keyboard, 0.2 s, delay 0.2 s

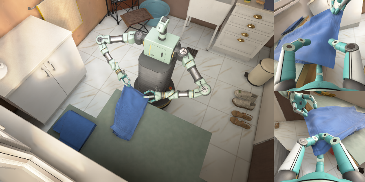R -74 1368 832, 58 27 -77, -80 36 -48, 0, tips 0 -5 147, 8 -1 147, -7 8 148. L 79 1376 717, -97 24 3, 3 -1 100, 57, tips 0 37 147, 31 -18 146, -31 -18 147. Base. Camera 2183, 0 87 49, 100 0 0

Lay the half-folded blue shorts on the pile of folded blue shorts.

R> z47 L> d3 r4 i2 x9 thumb 0 -3 0 index -4 2 0 middle 3 2 0
